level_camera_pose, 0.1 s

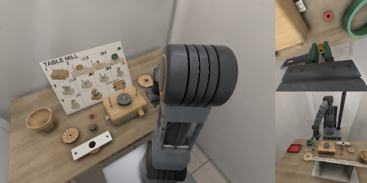R 99 569 407, 0 100 0, 93 0 36, 19. Base. Camera 662, 0 76 65, 100 0 0
R525642352500600500593500536019 B500500500

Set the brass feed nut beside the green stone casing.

R530646351501600500600499498000
